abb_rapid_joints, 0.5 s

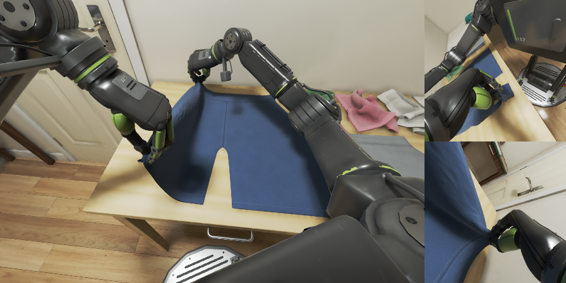R joints 70 31 -47 65 75 -61 -52, 691 -188 877, 44 -5 -89, 40 90 15, 2, tips 16 36 125, 21 54 126, 4 53 127, -13 47 121, -27 49 110. L joints 85 21 -54 107 115 -98 -20, 309 14 989, -5 13 -99, 44 89 10, 0, tips 16 -42 124, 28 -51 124, 4 -52 126, -13 -47 121, -27 -49 110. Torso joints 282. Base. Head -20 50. Camera 95 -26 1246, 60 -22 -77, -34 -94 0
T_ROB_R: MoveAbsJ [69.5,30.7,-46.7,65.2,74.9,-60.7,-52.2], vmax, fine, tool0;
T_ROB_R: g_MoveTo 2.4;
T_ROB_R: Set_thumb [15.7,36.2,124.8];
T_ROB_R: Set_index [21.4,54.1,126.0];
T_ROB_R: Set_middle [4.5,53.2,127.3];
T_ROB_R: Set_ring [-12.5,46.8,121.2];
T_ROB_R: Set_little [-27.2,48.7,109.5];
T_ROB_L: MoveAbsJ [85.2,20.6,-53.9,107.2,115.3,-97.6,-20.2], vmax, fine, tool0;
T_ROB_L: g_MoveTo 0.0;
T_ROB_L: Set_thumb [16.0,-41.5,123.6];
T_ROB_L: Set_index [28.1,-51.4,124.4];
T_ROB_L: Set_middle [4.3,-51.5,125.5];
T_ROB_L: Set_ring [-12.5,-47.1,121.3];
T_ROB_L: Set_little [-27.3,-49.4,109.6];
Set_torso [281.9];
Set_base [0.0,0.0,0.0];
Set_head [-20.1,50.4];

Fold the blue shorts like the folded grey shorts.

T_ROB_R: MoveAbsJ [66.4,32.4,-42.7,66.9,79.9,-57.8,-56.5], vmax, fine, tool0;
T_ROB_R: g_MoveTo 0.0;
T_ROB_R: Set_thumb [17.3,55.5,117.7];
T_ROB_R: Set_index [20.2,43.8,121.8];
T_ROB_R: Set_middle [4.8,42.6,121.8];
T_ROB_R: Set_ring [-12.5,47.1,121.6];
T_ROB_R: Set_little [-27.1,48.6,109.5];
T_ROB_L: MoveAbsJ [93.5,12.7,-56.6,97.5,118.9,-101.0,-16.5], vmax, fine, tool0;
T_ROB_L: Set_thumb [19.7,-74.5,105.4];
T_ROB_L: Set_index [19.9,-36.9,117.2];
T_ROB_L: Set_middle [4.7,-41.0,119.9];
T_ROB_L: Set_ring [-12.5,-47.0,121.2];
Set_base [-0.1,0.0,0.0];
